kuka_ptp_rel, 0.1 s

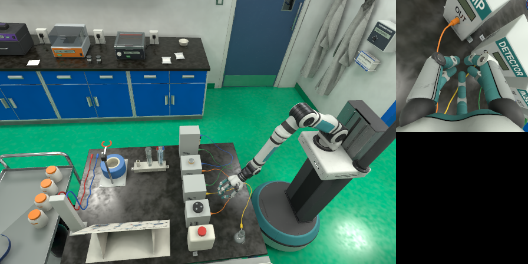R joints -11 53 108 -14 -29 114, 703 161 80, 70 26 -67, 14 -96 -23, 24, tips 0 -20 147, 19 -6 147, 12 17 146, -12 16 147, -19 -7 147. Torso joints 727. Base. Camera 1031 849 1330, -14 -69 -71, -99 12 8

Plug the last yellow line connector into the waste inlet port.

PTP_REL {A1 0.10, A2 -0.50, A3 0.77, A4 -8.60, A5 -0.61, A6 3.31}
